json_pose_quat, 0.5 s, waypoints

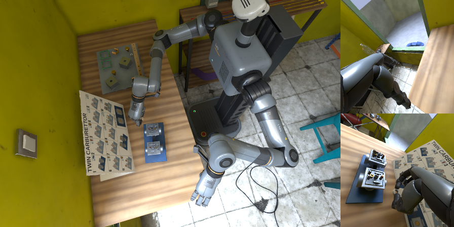R 599 98 121, 0 -1 -100, 64 77 0, 4, tips 17 30 107, 25 58 109, 6 44 68, -13 42 60. L 423 509 239, 1 0 -100, -64 -77 0, 96, tips 17 13 122, 29 -106 123, 6 -107 125, -18 -107 121. Base. Camera 523 502 1064, -8 -38 -92, -96 29 -3
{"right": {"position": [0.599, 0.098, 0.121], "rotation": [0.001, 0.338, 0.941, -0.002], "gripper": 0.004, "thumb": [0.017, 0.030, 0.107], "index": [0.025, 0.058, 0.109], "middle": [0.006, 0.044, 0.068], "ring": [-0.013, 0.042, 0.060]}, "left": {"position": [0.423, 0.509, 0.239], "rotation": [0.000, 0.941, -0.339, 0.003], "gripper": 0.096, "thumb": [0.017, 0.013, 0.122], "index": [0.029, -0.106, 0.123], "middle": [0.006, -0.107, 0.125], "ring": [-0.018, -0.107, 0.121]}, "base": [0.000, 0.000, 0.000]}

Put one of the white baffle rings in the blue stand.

{"right": {"position": [0.583, 0.232, 0.136], "rotation": [0.002, 0.217, 0.976, -0.002], "gripper": 0.000, "thumb": [0.018, 0.032, 0.106], "index": [0.025, 0.055, 0.108]}, "left": {"position": [0.423, 0.509, 0.238]}}
